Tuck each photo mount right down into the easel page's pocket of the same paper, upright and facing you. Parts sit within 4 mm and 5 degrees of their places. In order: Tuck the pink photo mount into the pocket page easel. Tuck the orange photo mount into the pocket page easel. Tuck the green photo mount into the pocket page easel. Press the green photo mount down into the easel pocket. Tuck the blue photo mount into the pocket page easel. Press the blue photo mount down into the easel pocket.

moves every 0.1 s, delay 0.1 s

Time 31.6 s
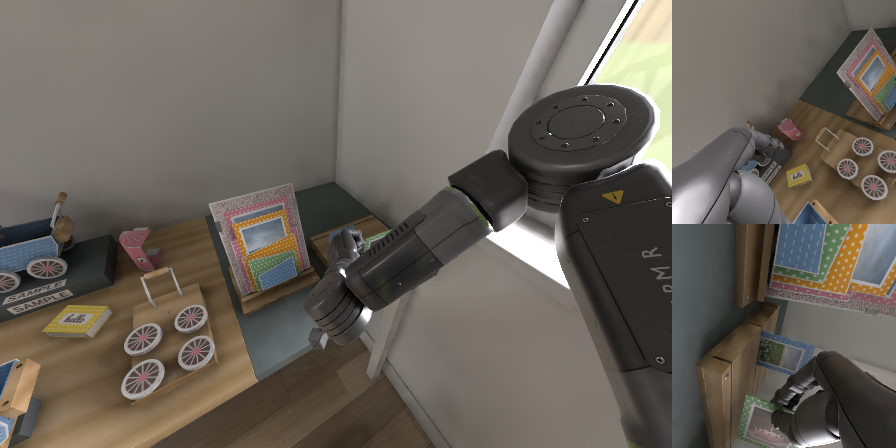C539 R515593339570543557437497578000t515541624i524551626m507552624r490540563l479540557e555520305 L405535274500600500518500402096t515512623i521394624m504394625r487393622l472396602e370521191 E489529

Rr500500497l500500498
Ri493477488m498479487r500500497l500500498
R501498500
R500489500497501505500r500501497l500501498
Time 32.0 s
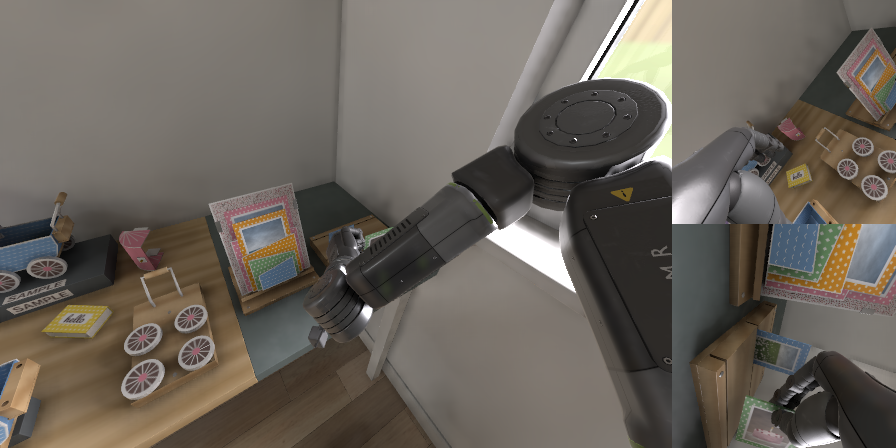C539 R515592339570543557437497578000t515541624i524550626m506552625r490540560l479540554e556519304 L405535274500600500518500402096t515512623i521394624m504394625r487393622l472396602e370521191 E489529

R498478500494501510500
R495469498492501514500
R491466497491501516500i493477487r500501499l500501498
R485466497490501518500
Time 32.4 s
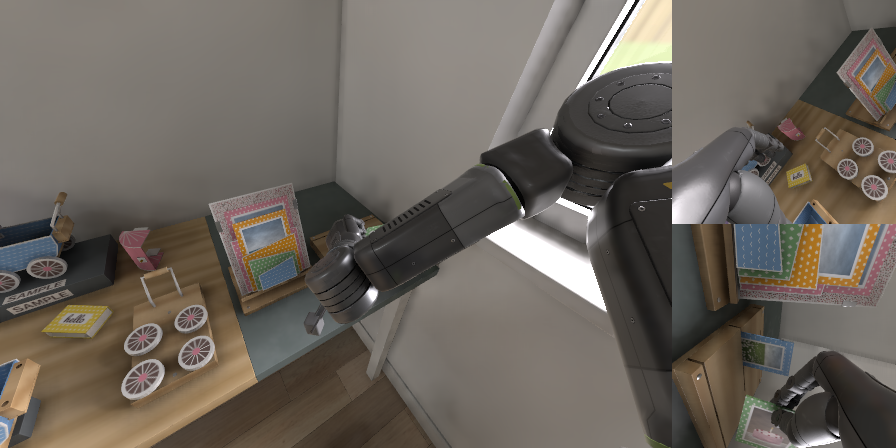C539 R514585339565554553439496579000t515541624i523550626m507552625r490541557l478541552e563515301 L405535274500600500518500402096t515512623i521394624m504394625r487393622l472396602e370521191 E489529

R481468498490502518500
R477470497490502518500i493478488r499501499
R475471497490502518500
R473474496490501518500
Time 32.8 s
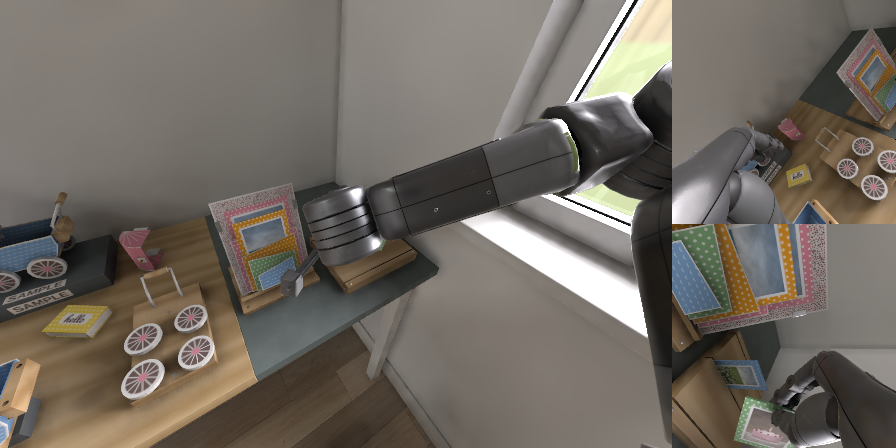C539 R505573338550575543442492581000t515541624i524550625m507552625r490542557l478541551e570512298 L405535274500600500518500402096t515512623i521394624m504394625r487393622l472396602e370521191 E489529

R471476496490501518500
R470478496490501518500
R469480496490502518500
R469482497490502518500
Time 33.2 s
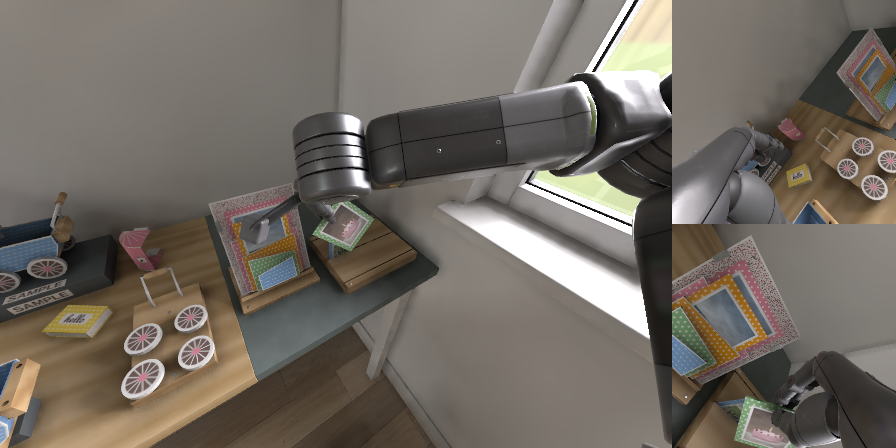C539 R493564336530591530446490583000t515541624i524550625m507552625r490542556l478541551e571511298 L405535274500600500518500402096t515512623i521394624m504394625r487393622l472396602e370521191 E489529

R470484497490501518500
R471487498490501518500
R474490499491502518500
R476492500491502518500
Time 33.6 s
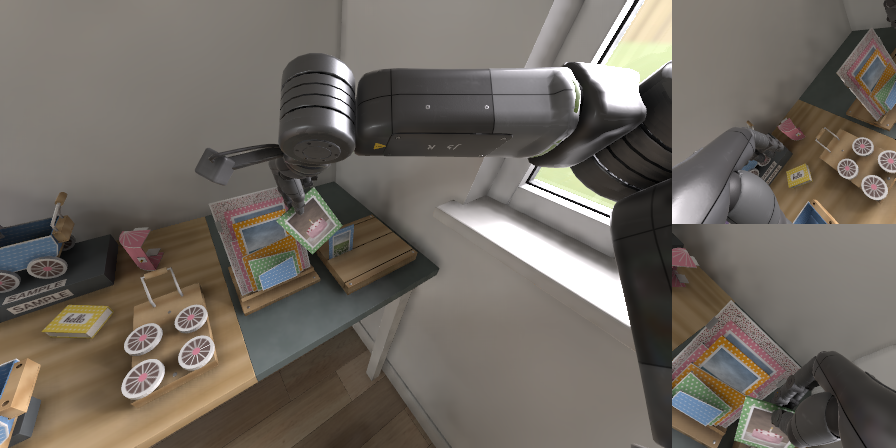C539 R479558334507598516450489586000t515541624i524550625m507552625r490542556l478541551e568514300 L405535274500600500518500402096t515512623i521394624m504394625r487393622l472396602e370521191 E489529

R479494500490501518500
R483497501490501518500
R488499503491502518500
R492502505492502515500
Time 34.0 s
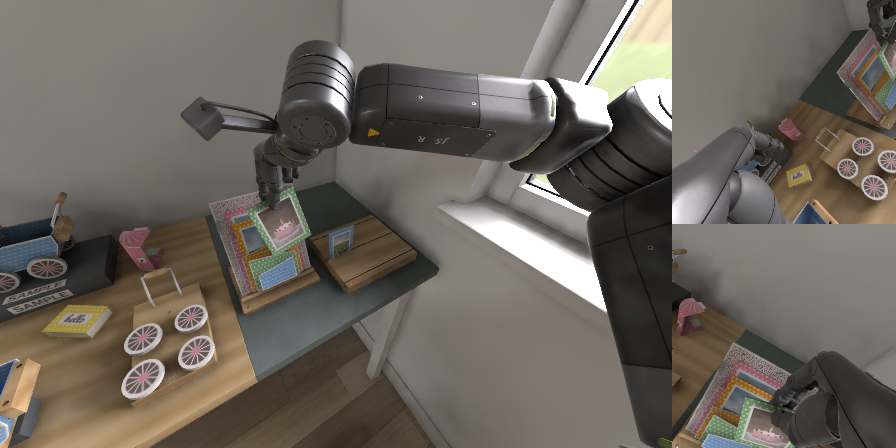C539 R469556334483598503455490589000t515541624i524550625m507552625r490542556l478541551e568519303 L405535274500600500518500402096t515512623i521394624m504394625r487393622l472396602e370521191 E489529

R495504506493501512500
R494507509496500507500
R492508513
R491506516500500501500
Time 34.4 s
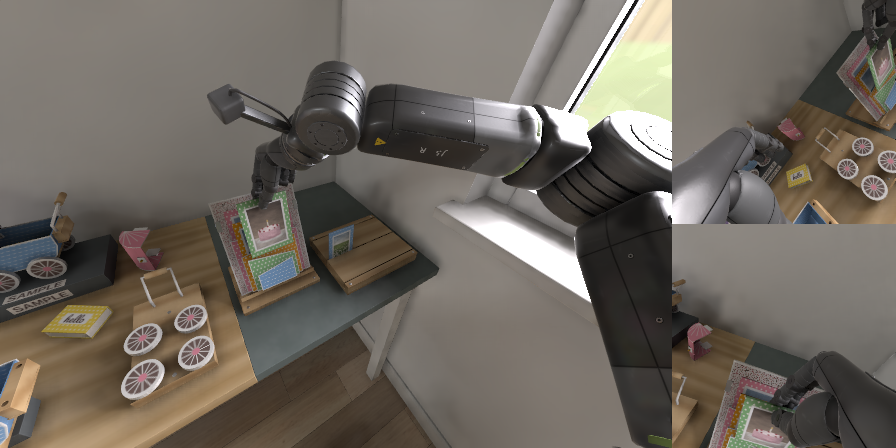C539 R465558337466594494458491590000t515541624i524550625m507552625r490542556l478541551e570526305 L405535274500600500518500402096t515512623i521394624m504394625r487393622l472396602e370521191 E489529

R492504516500500501500
R496501511500500501500
hold
Rt508541474i493476487m497479485
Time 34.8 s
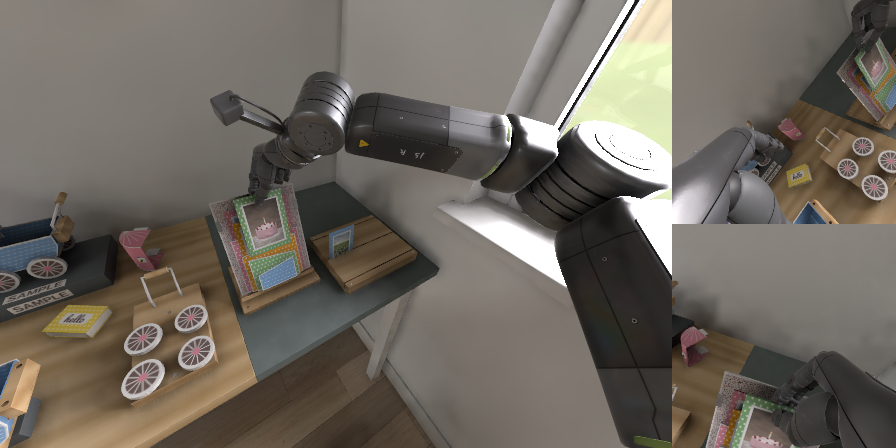C539 R461560343465594493458491590000t515541624i524551626m507552625r490542556l478541551e566528307 L405535274500600500518500402096t515512623i521394624m504394625r487393622l472396602e370521191 E489529

hold
R501499499
R502500499501500501500
R503503498503500502500
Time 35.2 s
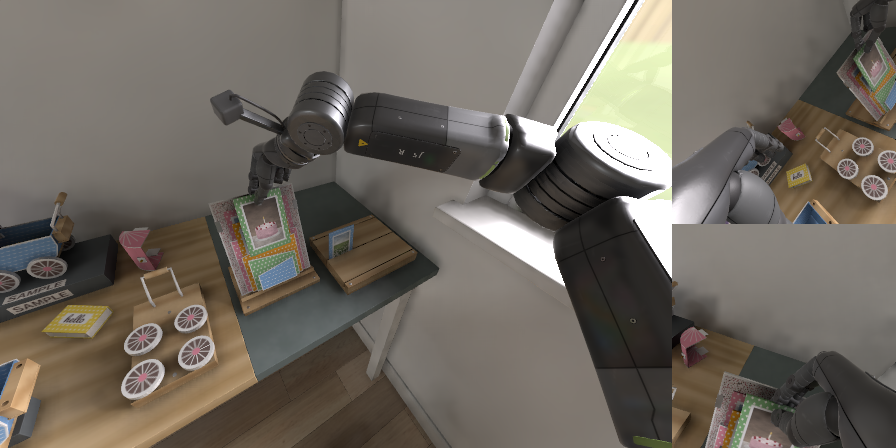C539 R461560343465593493458491590000t515541624i524551626m507552625r490542556l478541551e566528307 L405535274500600500518500402096t515512623i521394624m504394625r487393622l472396602e370521191 E489529

R503505497503500502500
R502506497
R500504497
R498503496
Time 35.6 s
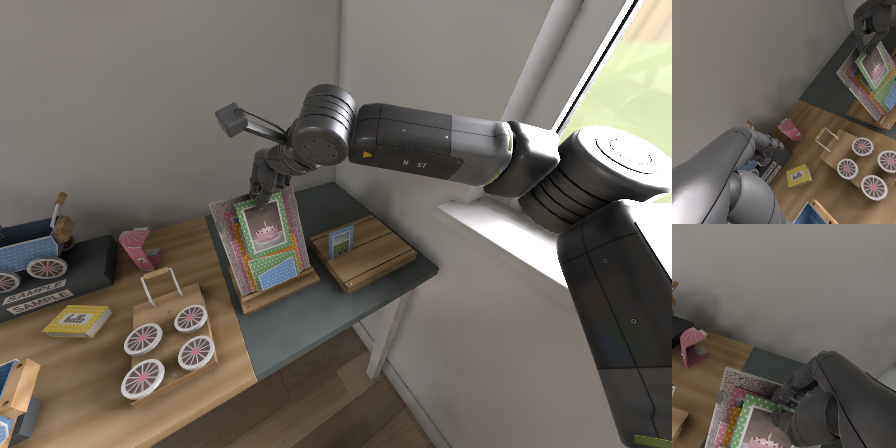C539 R462562342464593495458488590000t515541624i524551626m507552625r490542556l478541551e567529307 L405535274500600500518500402096t515512623i521394624m504394625r487393622l472396602e370521191 E489529

R497503496500500501500
R500505498500501502500
R504505501499501504500
R507503503498502505500e509503499
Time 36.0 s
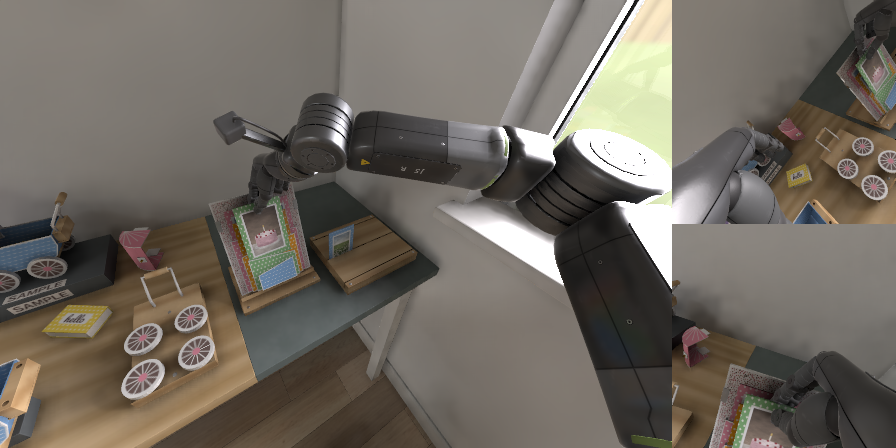C539 R461564341462593495459488590000t515541624i524551626m507552625r490542556l478541551e567530307 L405535274500600500518500402096t515512623i521394624m504394625r487393622l472396602e370521191 E489529

R506501502
R503500501
R502500500500500501500
hold
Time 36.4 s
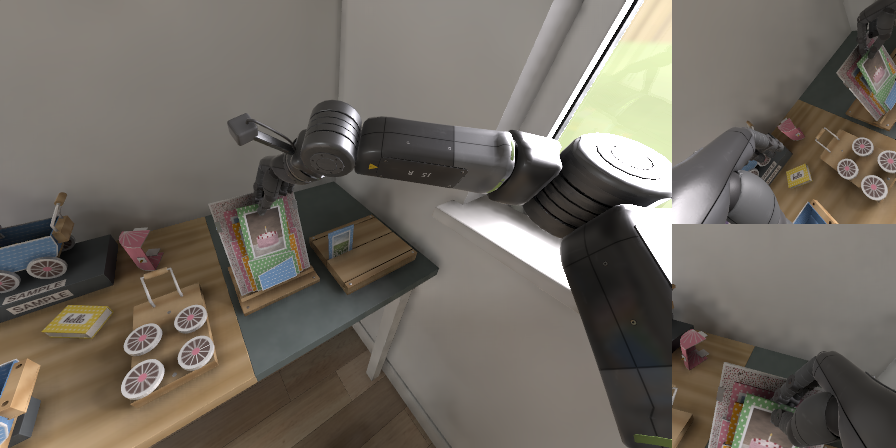C539 R462565342459591494461489591000t515541624i524551626m507551625r490542556l478541551e570531307 L405535274500600500518500402096t515512623i521394624m504394625r487393622l472396602e370521191 E489529

hold
Rt505532483i495481491m498484490
R502500500t502512496i498493498m499494497
Rt500499500i500501500m500501500
R502499499t500499500
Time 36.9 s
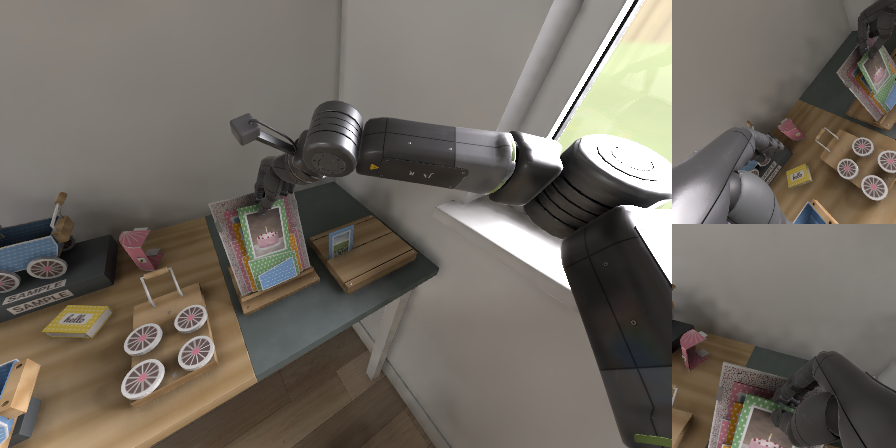C539 R463565342458591493461489591000t515541624i523552626m506552625r490542556l478541551e570531307 L405535274500600500518500402096t515512623i521394624m504394625r487393622l472396602e370521191 E489529

R502497499t500499500i500502500m500502500
R502494498t500499500i501505501m500503500
R501489499t500496500i500508500m500507500r500499501l500499501
R500483499t501489500i501516499m500514500r501497503
